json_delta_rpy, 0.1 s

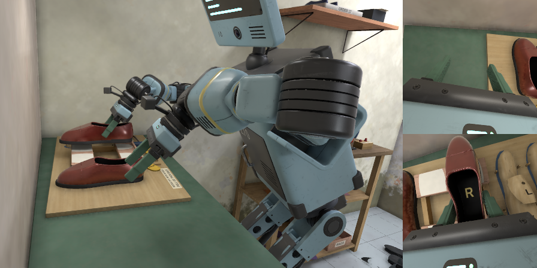R 596 -241 110, 56 11 -82, 20 -98 1, 52. L 489 236 167, 66 2 -75, 4 -100 0, 78. Base. Camera 485 849 423, -23 -94 -26, -97 21 11

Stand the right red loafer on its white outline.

{"right": {"position": {"x": -0.9, "y": 0.0, "z": 0.0}, "rotation": {"roll": 0.2, "pitch": -0.3, "yaw": 0.0}, "grip": 0.42}}
